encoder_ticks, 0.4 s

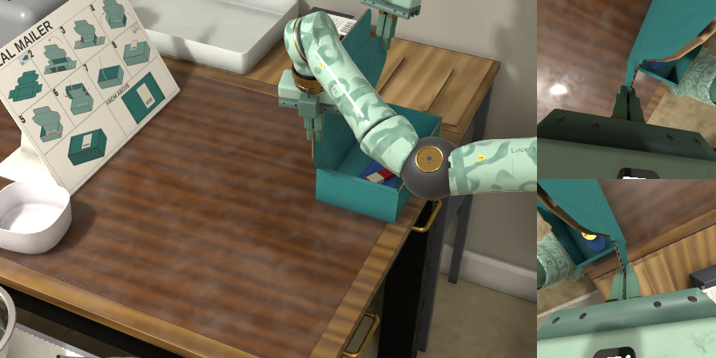R joints 95 17 -65 55 117 -118 -5, 669 -136 190, 3 17 -98, 98 -18 0, 2. L joints 87 23 -50 63 116 -133 3, 655 204 189, 3 -16 -99, -97 -23 1, 2. Torso joints 214. Base. Camera 112 1336 1101, 38 -68 -63, -88 -48 -1
3134,2238,1311,2669,3379,701,1995,2,3042,2315,1482,2769,3364,537,2085,2,214,0,0,2048

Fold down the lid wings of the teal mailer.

3132,2307,1251,2854,3354,764,2368,0,3034,2387,1412,2938,3358,608,2447,0,215,0,0,2048
